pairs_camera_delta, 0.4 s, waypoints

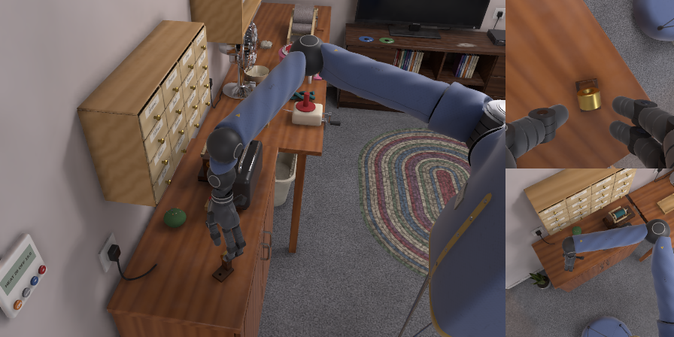R -87 237 1227, -1 84 55, 63 43 -65, 47, tips 0 -36 176, 15 34 178, -15 34 178. Camera 1074, 0 -77 -63

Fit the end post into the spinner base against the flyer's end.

position x=-17 y=+12 z=-6 rotation rx=+13.5 ry=+10.9 rz=-8.9 grip=+1 thumb thumb_x=+0 thumb_y=+1 thumb_z=+0 index index_x=+0 index_y=+0 index_z=+0 middle middle_x=+0 middle_y=+0 middle_z=+0
